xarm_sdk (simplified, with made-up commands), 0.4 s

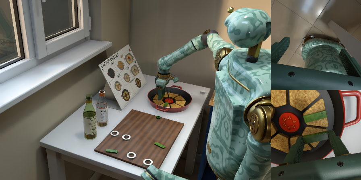R 306 -607 834, 0 -1 -100, 39 92 0, 54. L 377 165 709, 0 0 -100, 0 -100 0, 110. Base. Camera 442 931 1662, 1 -89 -46, -100 -4 4
right.set_servo_cartesian([306.5, -607.1, 834.5, -179.8, 0.3, 157.3])
right.set_gripper_position(415)
left.set_servo_cartesian([376.8, 164.9, 709.5, 180.0, 0.0, 0.0])
left.set_gripper_position(850)
base.move(0.0, 0.0, 0.0)

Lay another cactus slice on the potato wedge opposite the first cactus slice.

right.set_servo_cartesian([250.5, -685.6, 826.4, -179.7, 0.2, 158.0])
right.set_gripper_position(414)
left.set_servo_cartesian([377.0, 165.0, 709.4, 180.0, 0.0, 0.0])
base.move(0.1, 0.1, 0.0)
